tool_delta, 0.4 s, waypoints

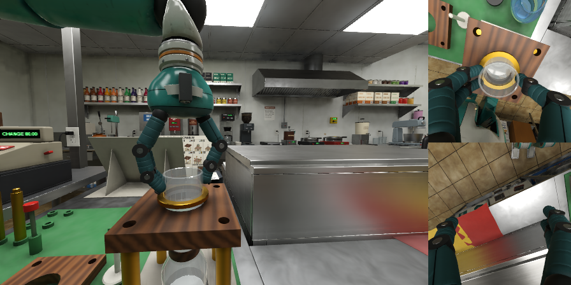R 391 -76 58, 0 100 0, -95 0 33, 126, tips 0 -75 146, 12 74 147, -12 74 147. L -44 64 207, 1 100 0, 95 -1 31, 48, tips 0 33 145, 12 -32 146, -12 -33 146. Base. Head 19 4. Camera 283, 0 7 100, 100 0 0

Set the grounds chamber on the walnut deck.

R500500500 L500500506500500500485t500473491i500523494m500523494 B500500500
